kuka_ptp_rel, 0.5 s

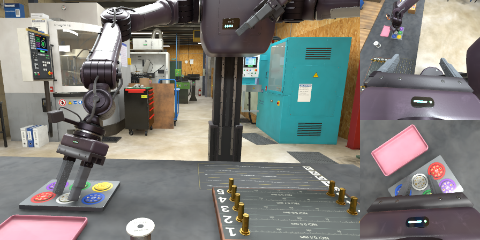R joints 62 48 -100 58 -31 -19 -54, 613 -452 27, 43 -24 -87, -48 -88 0, 45. L joints 75 53 -53 144 -64 10 -81, 305 -17 428, 5 -73 -68, -100 -6 -1, 110. Torso joints 927. Camera 1062 -185 277, -98 -4 -19, -4 100 1

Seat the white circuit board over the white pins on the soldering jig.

R: PTP_REL {A1 2.27, A2 4.39, A3 0.83, A4 7.30, A5 -2.85, A6 -2.65, A7 1.01}
R: GRIP(45.6)
L: PTP_REL {A1 0.05, A2 0.11, A3 0.16, A4 0.40, A5 0.03, A6 -0.01, A7 0.32}
